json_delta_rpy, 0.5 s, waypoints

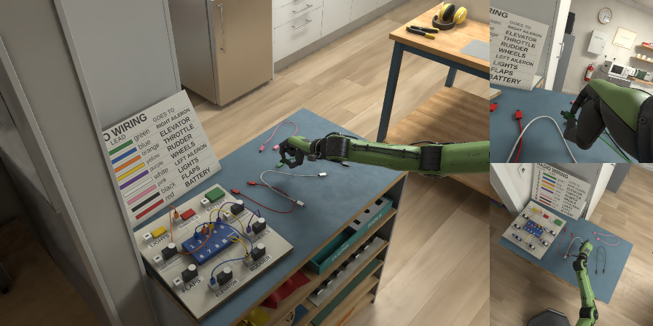R 597 -598 935, 46 -16 -87, 33 -88 34, 2, tips 17 34 107, 19 57 108, 7 45 63, -11 42 57. Base. Camera 829 540 1941, -7 -75 -66, -99 12 -4

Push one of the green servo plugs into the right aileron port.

{"arm": {"position": {"x": 2.5, "y": -0.8, "z": 43.8}, "rotation": {"roll": 7.0, "pitch": -23.3, "yaw": 2.0}, "grip": 0.00, "thumb": {"thumb_x": 0.5, "thumb_y": 4.5, "thumb_z": -1.9}, "index": {"index_x": 0.6, "index_y": -4.2, "index_z": -2.5}, "middle": {"middle_x": 0.0, "middle_y": 0.0, "middle_z": -0.1}, "ring": {"ring_x": 0.0, "ring_y": 0.0, "ring_z": -0.1}}, "base": {"forward": -0.1, "left": 0.0, "turn_left": 0.0}}
